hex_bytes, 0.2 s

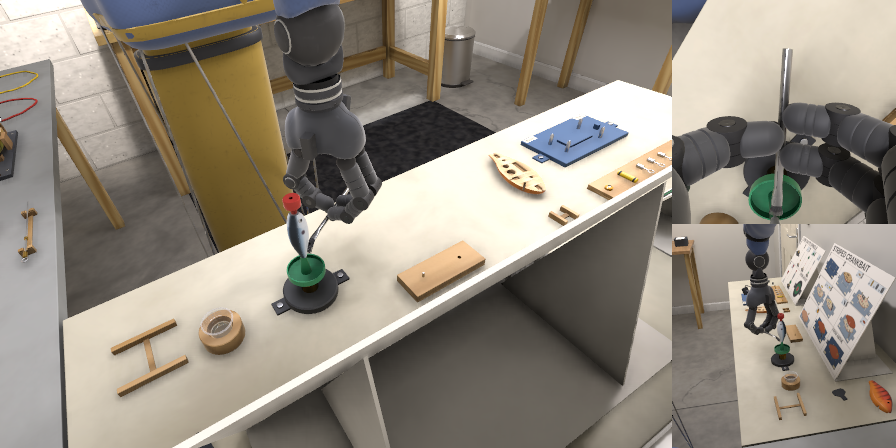R -42 397 479, 0 100 -1, 90 -1 -43, 0, tips 0 -12 158, 15 9 160, -15 8 160. Base. Camera 484, -6 66 75, 100 10 0

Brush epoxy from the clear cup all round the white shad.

7F8801760800800800FF3800800800800800800800800800800800800
